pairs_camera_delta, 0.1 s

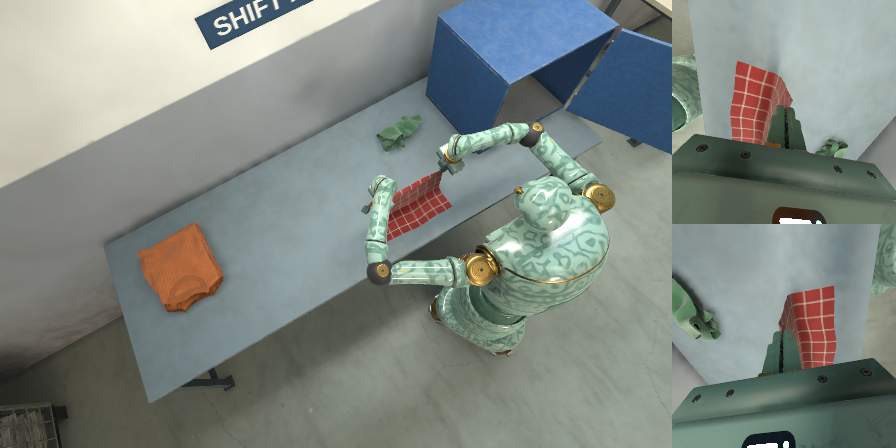R 440 -227 1500, 1 23 97, 50 84 -21, 2. L 172 -79 1469, 3 22 98, -51 -84 20, 2. Base. Camera 1547, -11 -38 -92

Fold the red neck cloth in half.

R: position x=-6 y=-6 z=+23 rotation rx=-0.4 ry=+0.3 rz=+0.0 grip=-1 | L: position x=-6 y=-6 z=+23 rotation rx=-0.5 ry=+0.2 rz=-0.1 grip=-2 | base forward=+0 left=+0 turn_left=+0.0
